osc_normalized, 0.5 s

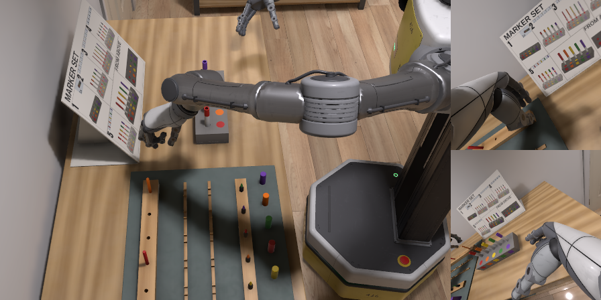R 526 -187 139, -2 90 -43, 91 -16 -38, 104, tips 9 -10 133, 25 112 135, 6 113 135, -11 113 131. L 723 312 147, 1 0 -100, -99 -15 -1, 22, tips 15 -31 134, 26 -70 135, 7 -70 135, -11 -43 71. Base. Camera 460 1104 1145, 8 -62 -78, -99 -13 0

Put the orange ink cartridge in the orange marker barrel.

[0.000, 0.003, 0.000, 0.000, 0.000, 0.000, -1.00, 0.000, 0.000, 0.000, 0.000, 0.000, 0.000, 0.000, 0.000, 0.000, 0.000, 0.000, 0.000, 0.134, 0.465, -0.159, -0.011, 0.016, 0.166, 0.56, 0.000, 0.000, 0.000, 0.000, 0.000, 0.000, 0.000, 0.000, 0.000, 0.000, 0.000, 0.000, 0.000, 0.000, 0.000]
